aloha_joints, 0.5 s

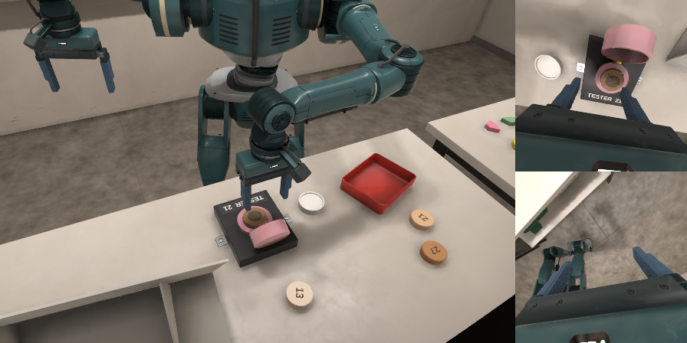R joints 15 126 -11 127 122 -75 24, 296 -379 213, 0 0 -100, 0 -100 0, 110. L joints 87 12 -87 75 -94 92 -95, 514 20 91, 0 1 -100, 39 -92 -1, 72. Torso joints 384. Base. Camera 1014 -24 633, -73 4 -68, 2 100 3
[1.514, 0.214, -1.518, 1.305, -1.642, 1.601, -1.652, 0.66, 0.264, 2.199, -0.194, 2.214, 2.134, -1.312, 0.420, 1.00, 0.384, 0.000, 0.000, 0.000]

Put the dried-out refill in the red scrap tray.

[1.458, 0.128, -1.554, 1.179, -1.687, 1.529, -1.697, 0.54, 0.266, 2.198, -0.197, 2.213, 2.134, -1.312, 0.419, 1.00, 0.384, 0.000, 0.000, 0.000]
